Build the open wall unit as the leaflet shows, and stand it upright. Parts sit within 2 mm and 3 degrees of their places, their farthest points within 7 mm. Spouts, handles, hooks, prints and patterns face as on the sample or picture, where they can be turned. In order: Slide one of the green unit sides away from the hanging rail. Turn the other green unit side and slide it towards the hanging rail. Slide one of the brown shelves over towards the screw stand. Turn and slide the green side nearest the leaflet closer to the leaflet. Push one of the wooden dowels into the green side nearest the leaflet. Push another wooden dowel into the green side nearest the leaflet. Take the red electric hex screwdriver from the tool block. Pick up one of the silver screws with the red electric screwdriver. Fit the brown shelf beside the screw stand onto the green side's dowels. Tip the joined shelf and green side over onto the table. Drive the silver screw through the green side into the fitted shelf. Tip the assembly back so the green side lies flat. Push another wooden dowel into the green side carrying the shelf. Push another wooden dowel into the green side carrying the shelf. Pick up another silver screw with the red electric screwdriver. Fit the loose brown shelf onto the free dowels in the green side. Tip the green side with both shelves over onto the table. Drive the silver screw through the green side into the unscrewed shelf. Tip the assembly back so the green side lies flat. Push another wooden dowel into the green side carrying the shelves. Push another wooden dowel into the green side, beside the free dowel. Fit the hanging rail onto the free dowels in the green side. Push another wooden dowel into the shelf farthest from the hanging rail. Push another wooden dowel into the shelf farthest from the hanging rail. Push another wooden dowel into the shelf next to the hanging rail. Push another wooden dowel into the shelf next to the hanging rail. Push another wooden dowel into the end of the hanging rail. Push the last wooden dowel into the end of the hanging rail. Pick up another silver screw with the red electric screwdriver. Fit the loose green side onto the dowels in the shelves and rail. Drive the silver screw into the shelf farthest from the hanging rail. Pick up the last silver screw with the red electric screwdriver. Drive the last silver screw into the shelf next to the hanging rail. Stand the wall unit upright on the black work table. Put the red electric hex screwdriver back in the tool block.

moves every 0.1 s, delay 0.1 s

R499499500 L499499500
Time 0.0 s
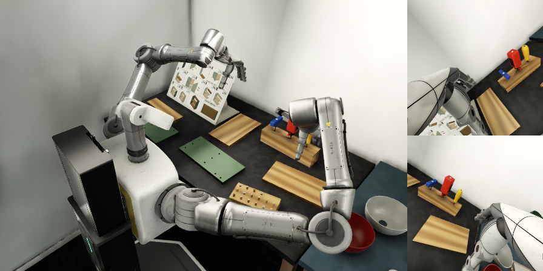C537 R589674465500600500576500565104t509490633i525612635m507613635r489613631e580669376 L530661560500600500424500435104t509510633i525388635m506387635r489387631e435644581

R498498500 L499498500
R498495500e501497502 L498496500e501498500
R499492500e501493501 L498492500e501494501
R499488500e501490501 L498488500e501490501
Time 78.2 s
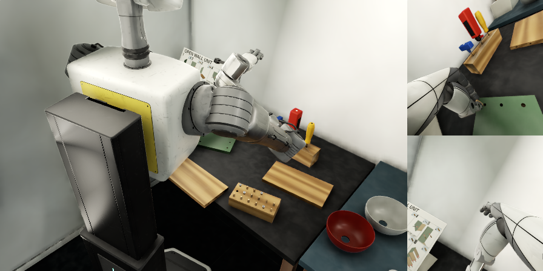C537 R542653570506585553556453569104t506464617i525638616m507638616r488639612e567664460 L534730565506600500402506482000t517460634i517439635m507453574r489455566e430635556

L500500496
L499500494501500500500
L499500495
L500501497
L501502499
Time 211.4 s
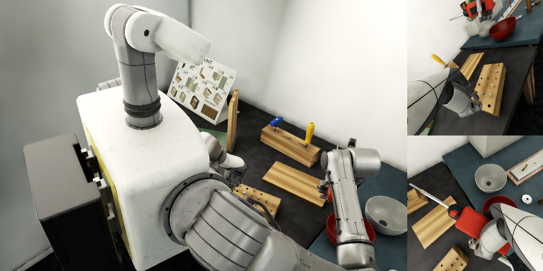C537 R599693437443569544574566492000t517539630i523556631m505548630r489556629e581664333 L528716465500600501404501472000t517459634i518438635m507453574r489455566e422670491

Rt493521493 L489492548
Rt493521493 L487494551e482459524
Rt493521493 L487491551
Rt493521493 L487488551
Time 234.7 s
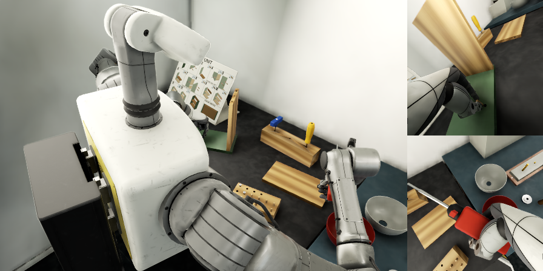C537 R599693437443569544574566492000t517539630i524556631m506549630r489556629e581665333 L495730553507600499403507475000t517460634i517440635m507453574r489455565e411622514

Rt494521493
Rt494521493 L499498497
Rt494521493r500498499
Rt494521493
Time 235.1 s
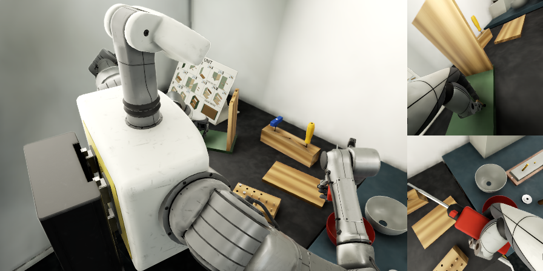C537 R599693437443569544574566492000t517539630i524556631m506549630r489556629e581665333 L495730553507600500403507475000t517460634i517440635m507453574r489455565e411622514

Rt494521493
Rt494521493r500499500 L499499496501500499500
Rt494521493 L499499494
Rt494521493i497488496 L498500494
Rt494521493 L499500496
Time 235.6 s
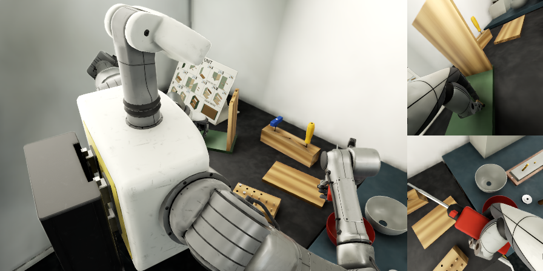C537 R599693437443569544574566492000t517539630i524556631m506549630r489556629e581665333 L495730552508600500403508475000t517460634i517440635m507453574r489455565e409624513

Rt494521493 L501501498
Rt494521493i499486494 L501502499
Rt494521493 L501502499
Rt494521493 L500503499
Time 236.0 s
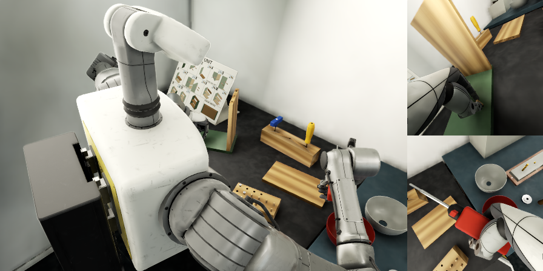C537 R599693437443569544574566492000t517539630i522558632m506549630r489556629e581665333 L495731551508600500403508475000t517460634i517440635m507453574r489455565e409625512

Rt494521493
Rt494521493
Rt494521493
Rt494521493i499488496m500498499
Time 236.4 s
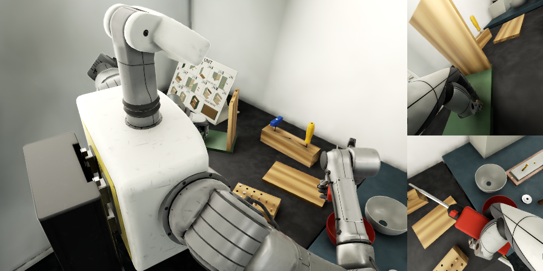C537 R599693437443569544574566492000t517539630i523556631m506549630r489556629e581665333 L495732552508600500403508475000t517460634i517440635m507453574r489455565e409626513

Rt494521493 Lt500497499i500502499
Rt494521493 Lt500499500i500501500
Rt494521493m499499499 Lt500501500i500499500
Rt494521493
Rt494521493i498486494 Lt500501500i500499500
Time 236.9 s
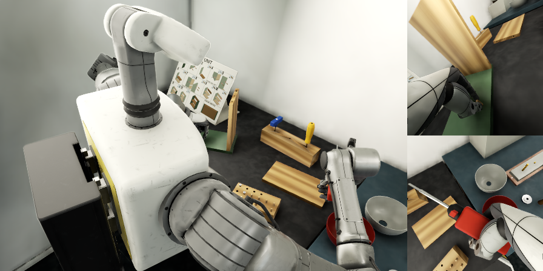C537 R599693437443569544574566492000t517539630i523558632m506548630r489556629e581665333 L495732552508600500403508475000t517461634i517439635m507453574r489455565e409626513

Rt494521493 Lt500501500i500498500
Rt494521493 Lt499503500i499497500
Rt494521493i500487495
Rt494521493 Li500497500m500500502r500501502
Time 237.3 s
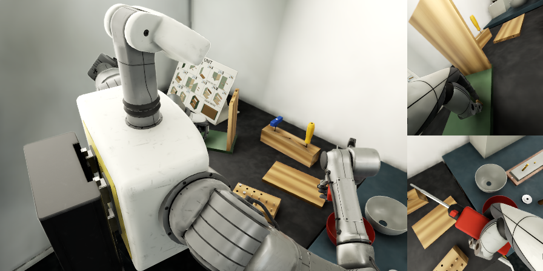C537 R599693437443569544574566492000t517539630i521557631m505548630r489556629e581665333 L495732552508600500403508475002t516463634i517438635m507453574r489455565e409626513

Rt494521493 Li500497500m500501503r500501504
Rt494521493 L499498498m500501504r500501504
Rt494521493 L499491498m500500502r500500503
Rt494521493 L499485497m500500502r500500502
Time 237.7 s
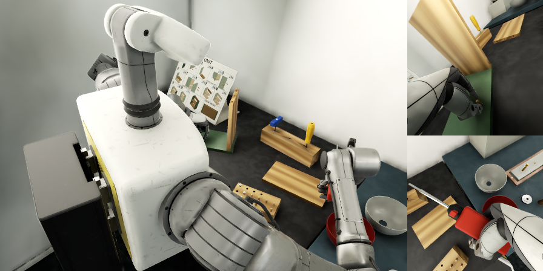C537 R599693437443569544574566492000t517539630i523557631m505548630r489556629e581665333 L495732552508600500403508475005t516465634i517434635m507453577r489457569e409626513

Rt494521493 L494487495500500503500m500500502
Rt494521493 L490491494500500506500
Rt494521493 L491496495500500505500
Rt494521493 L496499496500500503500
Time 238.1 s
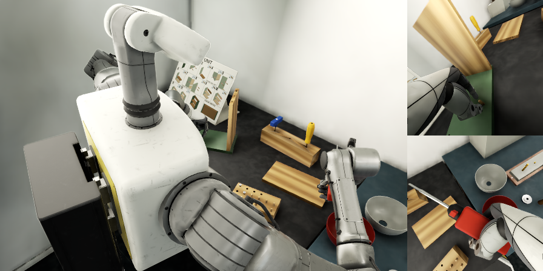C537 R599693437443569544574566492000t517539630i523557631m505548630r489556629e581665333 L493727551503600500403503475005t516465634i517434635m507453580r489457571e407622512

Rt494521493
Rt494521493r500498499
Rt494521493 L499498498
Rt494521493
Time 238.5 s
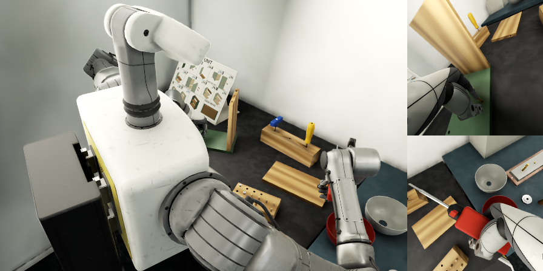C537 R599693437443569544574566492000t517539630i523557631m505548630r489556629e581665333 L491727550501600500403500475005t516465634i517434635m507453580r489457571e407621512

Rt494521493r500499500
Rt494521493
Rt494521493 L500499499
Rt493521493 L500501499
Rt493521493 L500504499500500501500
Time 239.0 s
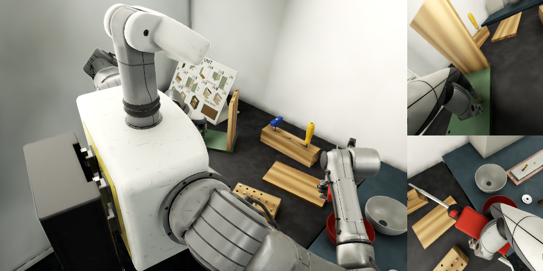C537 R599693437443569544574566492000t517539630i523557631m505548630r489556629e581665333 L491728550501600500403501475005t516465634i517434635m507453580r489457571e407621512

Rt493521493 L499508498
Rt493521493 L499511498
Rt493521493 L499514498
Rt493521493 L498513498i499499501
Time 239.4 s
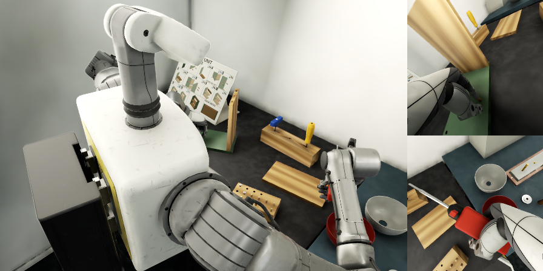C537 R599693436443569544574566492000t517539630i523557631m505548630r489556629e581664333 L492730550501600500403501475004t516465634i517436634m507453580r489457571e408623513

Rt493521493
Rt493521493 Li499495502
Rt493521493 Li499494502
Rt493521493 Li498493503
R500498500500498498500t493521493 L495509497i498492503
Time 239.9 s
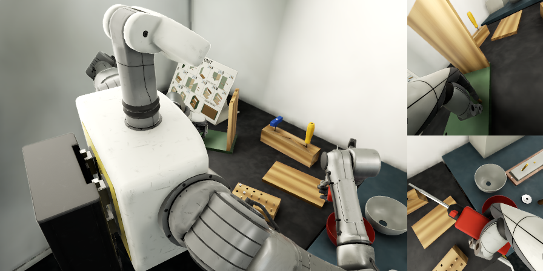C537 R599693436443569544574566492000t517539630i523557631m505548630r489556629e581664333 L493730551502600501403502475003t516465634i517438634m507453580r489457571e409624513

R502497499501495496500t493521493 L495505497i498491503
R505496498503491494500t493521493 L496498498i498491502
R507495496504488492500t493521493 L497490498i498491502
R508494494505485489500t493521493 L499485498i499495501
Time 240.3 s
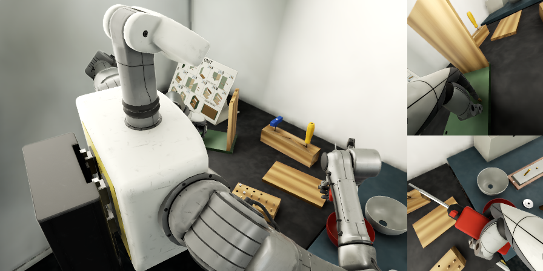C537 R601693436443572541579562501000t517539630i523557631m505548630r489556629e583663331 L491730550500600500403500475007t516465634i516431637m507453580r489457571e407622513

R509493491506482487500t493521493 L500484497i500503499
R510494490507481487500t493521493 L499489497i501505498
R510494492507481487500t493521493
R509494493506481487500t493521493m501500500
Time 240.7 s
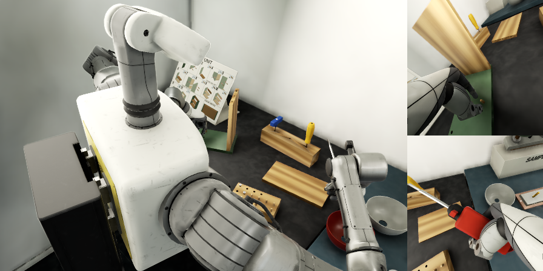C537 R604691433447578533585547525000t517539630i523557631m505548630r489556629e584661325 L491725550500600500403500475006t516465634i516432636m507453580r489457571e407619513

R508494493506481487500t493521492 L500499499
R506494493506482486500t493521492
R505494492506483485500t493521493m500500501
R503494492505482485500t493520493 L499498498
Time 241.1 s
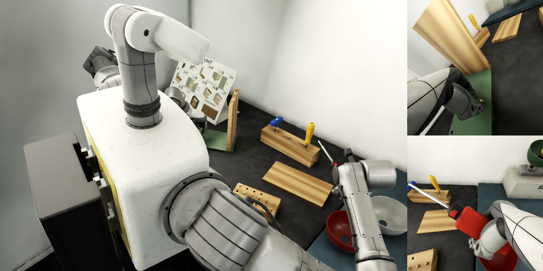C537 R609690431455585526581527553000t517539629i523556631m506549630r489556629e586658319 L492725550500600500403500475005t516465634i517434635m507453580r489457571e407619513

R501494492505483485500t493520493m499500500
R498494492504484484500t493520493
R496494492504484483500t493520493m500499499
R495495492504484483500t494521493
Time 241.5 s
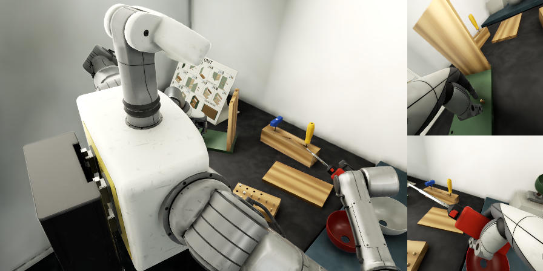C537 R610688428470593522567504574000t517539629i523556631m506549631r489556629e587656312 L491725550500600500403500475005t516465634i517434635m507453580r489457571e407618513

R492495492504485483500t494521493
R490495491504486482500t493520493
R488496491503486481500t493521493
R487496492503486481500t493521493
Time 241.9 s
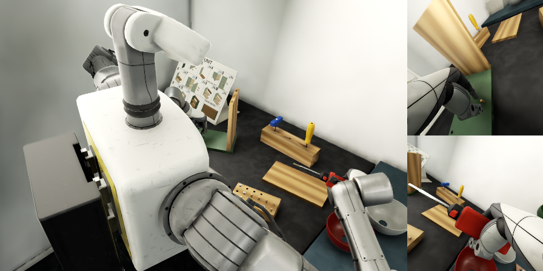C537 R608686425491597523547483587000t517539630i523556631m506549630r489556629e585656304 L491725550500600500403500475005t516465634i517434635m507453580r489457571e407618513

R486496492503487481500t493521493
R486496492503487481500t494521493
R484497493503487481500t494521493
R483497495503488480500t494521493
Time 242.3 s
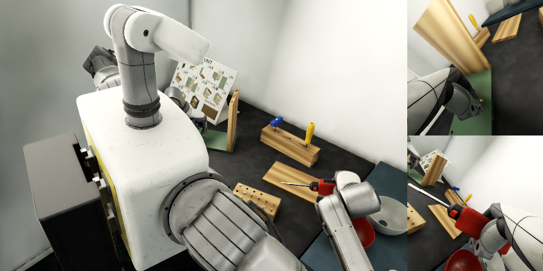C537 R603685422515595528520469593000t517539630i523556631m506549630r489556629e582657297 L491725550500600500403500475005t516465634i517434635m507453580r489457571e407618513

R482497497503488480500t494521493
R480497501503488480500t494521493
R478498506503489480500t494521493
R475498512503490480500t494521493
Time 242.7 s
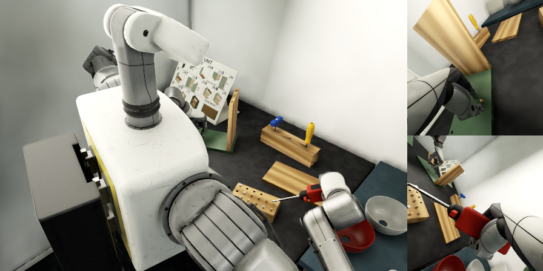C537 R596684421537585538492462592000t517539630i523556631m506549630r489556629e577661292 L491725550500600500403500475005t516465634i517434635m507453580r489457571e407618513

R472498517502490479500t494521493
R470497523502491478500t494521493i499488496
R467497530502492479500t494521493
R464497537502493479500t494521493
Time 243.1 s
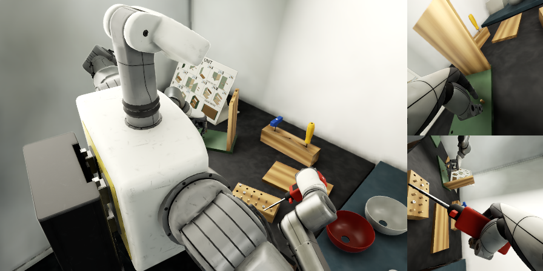C537 R585682430556567548467466588000t517539630i523557631m506549630r489556629e571670298 L491725550500600500403500475005t516465634i517434635m507453580r489457571e407619513

R463497542502494479500t494521493i498487495e485522545
R461498546502494479500t494521493e484520549
R461498548502495480500t494521493e482518552
R461497549502496481500t494521493e480515553
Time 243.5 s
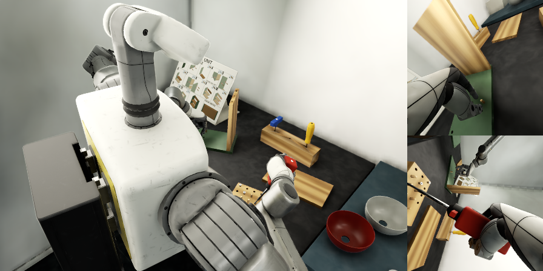C537 R569681449570545556449477583000t517539630i525557632m506549630r489556629e563680317 L491725550500600500403500475005t516465634i517434635m507453580r489457571e407618513

R462497549502496482500t494521493e479510553
R465497546502496483500t494521493e480506548
R470498540502496486500t494521493e482503541
R477501530501497489500t494521493e485501531
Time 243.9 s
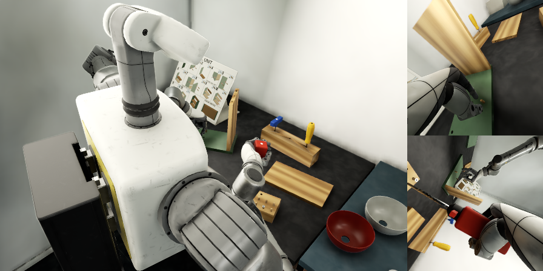C537 R553679471577521560440491579000t517539630i525557632m506549630r489556629e553686339 L491725550500600500403500475005t516465634i517434635m507453580r489457571e407619513

R484505520501498492500t494521493e488501521
R491508511500499496500t494521493i497487494
R496510504500499499500t494521493
R499509500t494521493
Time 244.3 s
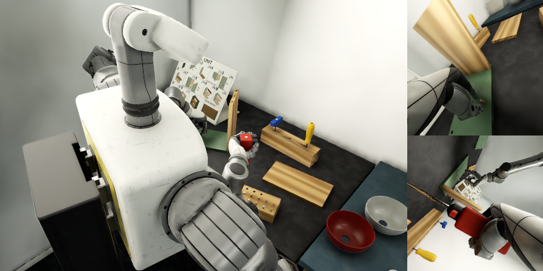C537 R545681481577509563437498578000t517539630i524557631m506549630r489556629e546687349 L491725550500600500403500475005t516465634i517434635m507453580r489457571e407619513

R500507498t494521493i498489496
R500503498t494521493
Rt494521493m500499499
R500499499499500501500t494521493i499488495
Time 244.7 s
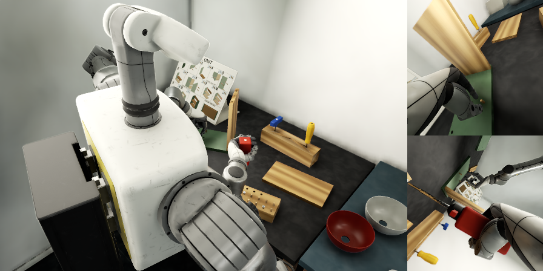C537 R545684481577509563437498577000t517539630i523556631m506549630r489556629e544688348 L491725550500600500403500475005t516465634i517434635m507453580r489457571e407619513

Rt494521493
R500499498500500501500t494521493
Rt494521493i498489496
Rt494521493
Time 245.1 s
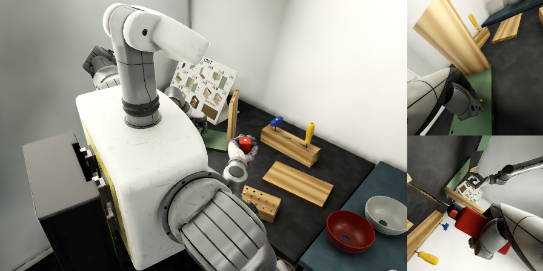C537 R545685481577510563437498577000t517539630i524556631m506549630r489556629e544688348 L491725550500600500403500475005t516465634i517434635m507453580r489457571e407619513

Rt495521493m500500501
Rt494521493i499488495
Rt494521493
Rt494521493m500499499
Rt494521493i499489496
